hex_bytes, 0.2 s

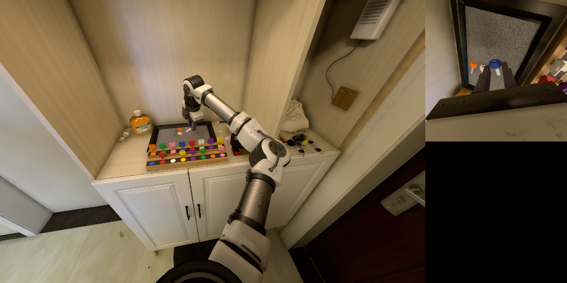R -103 374 605, -15 95 27, 56 31 -77, 25. Base. Head -12 38. Camera 460, 0 61 79, 100 0 0

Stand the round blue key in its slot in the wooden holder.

69083674089A93A6A0FEE800800800800800
